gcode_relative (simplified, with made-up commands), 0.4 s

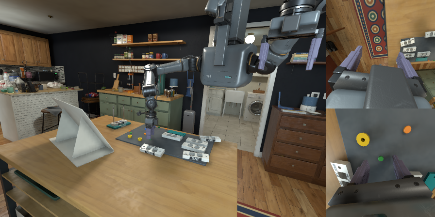R 480 -234 43, 0 0 -100, -86 -51 0, 62. L 542 374 470, 0 0 -100, 0 -100 0, 94. Base. Camera 1086 425 432, -72 -66 -23, -68 73 5

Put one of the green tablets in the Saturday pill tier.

T1 G91 G1 X-0.1 Y-0.5 Z-17.8 A0.0 B0.0 C0.0 S32.6
